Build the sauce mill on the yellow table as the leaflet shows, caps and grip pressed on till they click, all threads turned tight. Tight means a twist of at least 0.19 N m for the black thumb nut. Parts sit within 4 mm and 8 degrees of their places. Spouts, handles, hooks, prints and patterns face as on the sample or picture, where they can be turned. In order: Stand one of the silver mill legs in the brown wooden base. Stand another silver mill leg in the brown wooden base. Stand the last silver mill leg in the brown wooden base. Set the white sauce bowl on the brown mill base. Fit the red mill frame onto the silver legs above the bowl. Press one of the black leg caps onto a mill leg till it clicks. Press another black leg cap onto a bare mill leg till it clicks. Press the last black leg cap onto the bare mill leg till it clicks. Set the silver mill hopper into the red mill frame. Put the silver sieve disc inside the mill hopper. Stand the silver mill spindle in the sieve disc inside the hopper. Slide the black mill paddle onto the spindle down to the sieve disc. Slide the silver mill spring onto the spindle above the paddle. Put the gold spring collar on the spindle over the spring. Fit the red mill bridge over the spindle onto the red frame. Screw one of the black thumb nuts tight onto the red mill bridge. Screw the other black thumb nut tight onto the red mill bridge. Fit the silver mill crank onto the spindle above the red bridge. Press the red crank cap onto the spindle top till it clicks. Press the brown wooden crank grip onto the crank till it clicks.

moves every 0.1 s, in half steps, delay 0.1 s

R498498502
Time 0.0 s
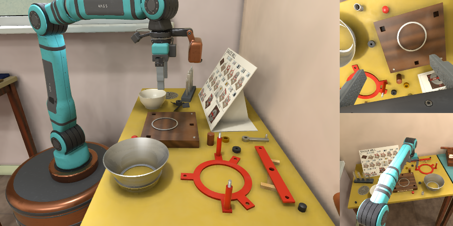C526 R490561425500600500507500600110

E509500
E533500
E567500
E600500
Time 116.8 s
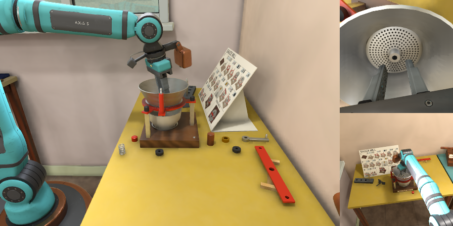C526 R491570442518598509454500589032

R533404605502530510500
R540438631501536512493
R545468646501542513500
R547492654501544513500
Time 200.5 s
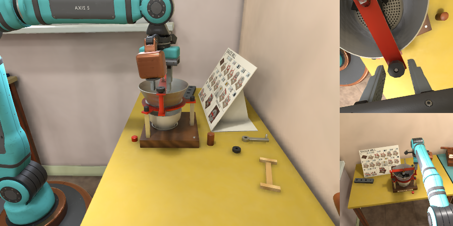C526 R488562413499600500600501498040

R496496500500358498500
R496498501500370500497
R496498498500408500500
R496498499500448500497
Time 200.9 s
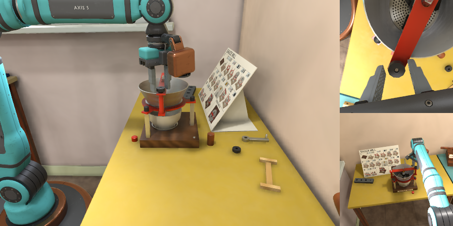C526 R488562413499600500570501572037

hold
R497496500502494499497
hold
R497498500500502500497
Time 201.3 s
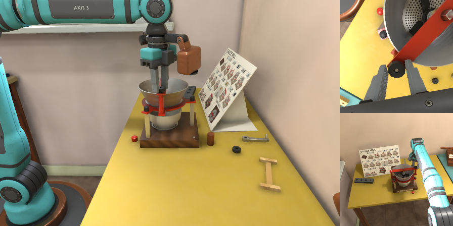C526 R488562413500600500563500578030

R497498500
R497498500500500500497
hold
hold
hold
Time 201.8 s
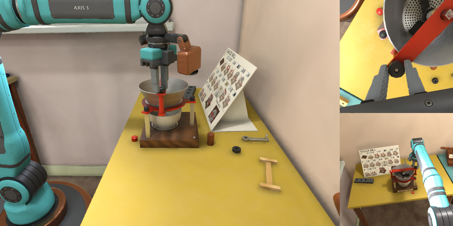C526 R488562413499600500563500578028

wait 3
R497500500
hold
hold
R497500500500538500500
R500500500500578500500
R500500500500610500500
R500500500500622500500
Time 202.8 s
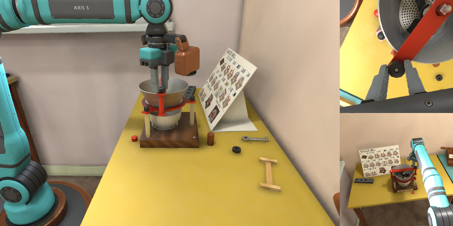C526 R488562413499600500584500554028

R498500499500624500500
R498500499500620500500
R499500498500588500500
hold
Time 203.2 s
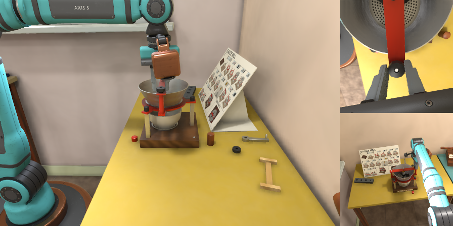C526 R488562413500600500600500499028

R498500498
hold
hold
hold
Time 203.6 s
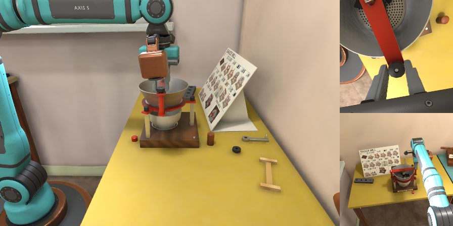C526 R488562413500600500599500485028

R498500498500548500494
R498500498500588500500
R498500498500588500500
R497500499500558500500
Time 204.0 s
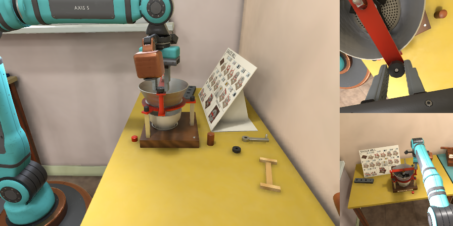C526 R488562413500600500588500453027

hold
hold
hold
hold
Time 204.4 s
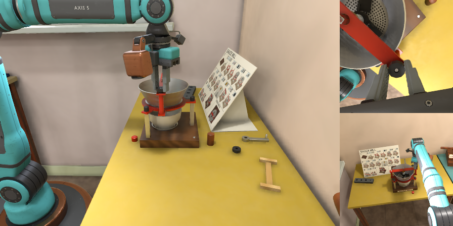C526 R488562413500600501583500444027

hold
hold
R496500498500546500500
R498500497500586500500
R498500497500588500500
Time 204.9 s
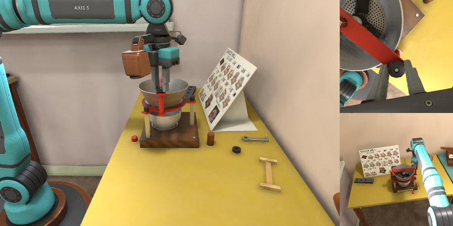C526 R488562413500600501565500424027

hold
R497500498500526500500
hold
hold
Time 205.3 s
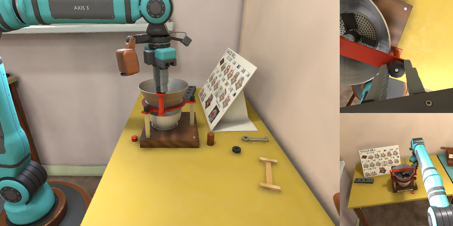C526 R489562413500600500552500414027

hold
hold
R497500498500546500500
R497500498500586500500
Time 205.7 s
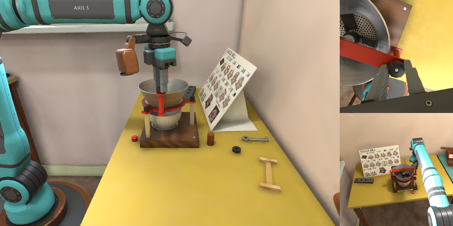C526 R488562413500600500547500412027

R496500498500588500500
hold
hold
hold
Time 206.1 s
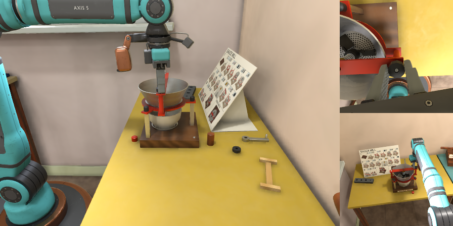C526 R488562413500600500512500401027

hold
R496500498500502500500
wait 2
R496500500500500500512
hold
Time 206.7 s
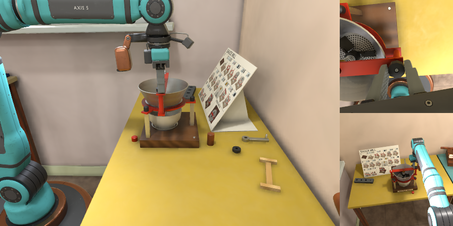C526 R488563413500600500510500401039

hold
hold
R498498500500480500500
R498498500500440500500
